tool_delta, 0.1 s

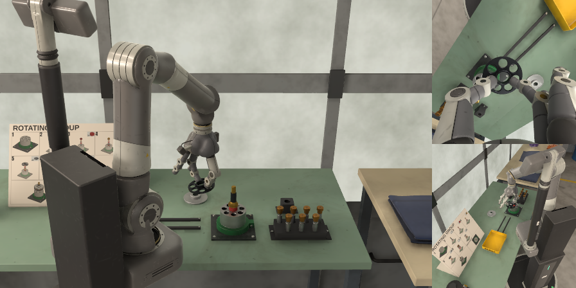R -39 899 1585, -1 100 0, -67 -1 74, 25, tips 0 -27 175, 30 106 172, 0 21 178, -30 96 176. Camera 1088, 0 44 90, 100 -1 0

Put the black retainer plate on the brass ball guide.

R460466488501499502485t500518494i500502498m500469486r500500500
